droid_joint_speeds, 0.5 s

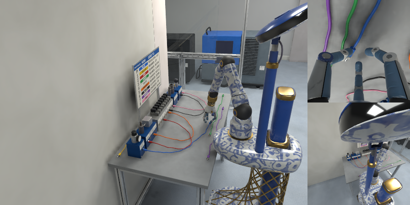R joints 55 35 3 123 12 17 -57, 324 -299 849, 13 -1 -99, 99 -12 13, 33, tips 0 -24 146, 21 13 147, -21 12 146. Torso joints 571. Base. Camera 26 1469 1928, 36 -82 -45, -93 -37 -7

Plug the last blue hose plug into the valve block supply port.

[-0.29, 0.08, -0.25, -0.19, -0.20, 0.29, 0.14, 0.77, 0.000, 0.000, 0.000, 0.000, 0.000, 0.000, 0.000, 0.000, 0.000, 0.000, 0.000, 0.000, 0.000]
